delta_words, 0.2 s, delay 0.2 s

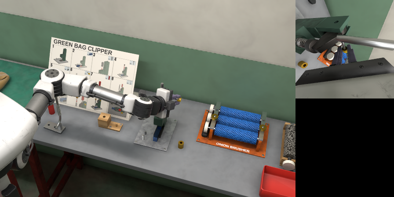R 125 1107 1169, 62 43 66, 14 -88 45, 16. Base. Camera 1291, 0 69 73, 100 -1 0

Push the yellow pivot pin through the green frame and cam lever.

R left 9 down 3 away 6 close 16
